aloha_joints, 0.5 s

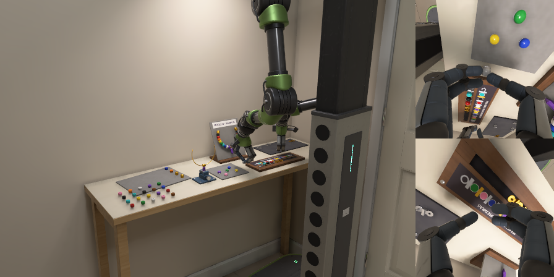R joints -35 -21 95 -40 -74 -85, 302 -148 850, -2 1 -100, -66 75 2, 21, tips 0 -19 130, 12 19 130, -12 18 131. L joints -27 -26 97 -19 -37 -137, 303 111 846, -5 -13 -99, 100 3 -5, 5, tips 0 12 129, 12 -12 130, -12 -9 130. Torso joints 828. Base. Camera -921 1343 1487, 74 -61 -29, -63 -77 -1
[-0.470, -0.450, 1.696, -0.340, -0.644, -2.387, 0.04, 0.000, 0.012, 0.129, 0.012, -0.012, 0.130, -0.012, -0.009, 0.130, -0.604, -0.367, 1.655, -0.706, -1.289, -1.489, 0.17, 0.000, -0.019, 0.130, 0.012, 0.019, 0.130, -0.012, 0.018, 0.131, 0.828, 0.000, 0.000, 0.000]

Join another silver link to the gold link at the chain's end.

[-1.033, -0.282, 1.624, -0.619, -1.020, -1.725, 0.02, 0.000, 0.010, 0.129, 0.012, -0.009, 0.129, -0.012, -0.009, 0.130, -0.371, -0.214, 1.542, -0.584, -1.677, -1.015, 0.16, 0.000, -0.019, 0.129, 0.012, 0.018, 0.130, -0.012, 0.018, 0.131, 0.828, 0.000, 0.000, 0.000]
